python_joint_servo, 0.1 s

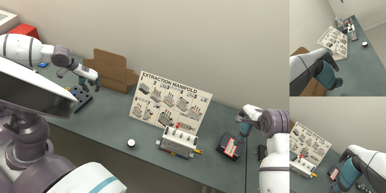R joints 83 78 -45 115 82 -73 18, 636 -404 417, 0 0 -100, 95 31 0, 59, tips 22 3 153, 21 113 155, 9 54 93. L joints 67 86 -64 127 83 -38 -7, 522 320 186, 3 -5 -100, -70 71 -5, 14, tips 21 -34 153, 23 -82 155, 9 -54 93. Torso joints 503. Camera 39 -313 1063, 56 33 -76, 61 -78 11
right.servo_j([1.443, 1.362, -0.793, 2.015, 1.425, -1.279, 0.307])
right.gripper.move(0.059)
right.move_thumb(0.022, 0.003, 0.153)
right.move_index(0.021, 0.113, 0.155)
right.move_middle(0.009, 0.054, 0.093)
left.servo_j([1.164, 1.510, -1.118, 2.220, 1.450, -0.665, -0.124])
left.gripper.move(0.014)
left.move_thumb(0.021, -0.034, 0.153)
left.move_index(0.023, -0.082, 0.155)
left.move_middle(0.009, -0.054, 0.093)
torso.move(0.503)

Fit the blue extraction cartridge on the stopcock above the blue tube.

right.servo_j([1.444, 1.361, -0.794, 2.015, 1.424, -1.282, 0.307])
right.move_middle(0.009, 0.054, 0.092)
left.servo_j([1.117, 1.591, -1.134, 2.185, 1.526, -0.581, -0.225])
left.move_index(0.023, -0.082, 0.154)
